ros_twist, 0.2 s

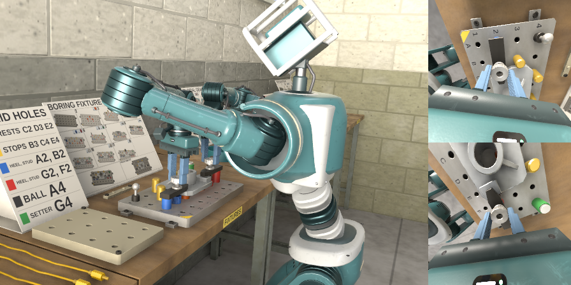R 302 -53 111, -1 0 -100, 97 -23 -1, 36. L 302 146 97, 0 0 -100, 94 -34 0, 35. Base. Camera -266 1133 431, 42 -89 -20, -90 -44 6

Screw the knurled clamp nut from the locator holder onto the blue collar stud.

right_twist: {linear: {x: -0.001, y: 0.000, z: -0.008}, angular: {x: -0.01, y: -0.03, z: 0.00}}
right_gripper: {position: 0.025}
left_twist: {linear: {x: -0.001, y: 0.001, z: -0.006}, angular: {x: 0.00, y: 0.00, z: 0.00}}
left_gripper: {position: 0.026}
cmd_vel: {linear: {x: 0.000, y: 0.000}, angular: {z: 0.00}}
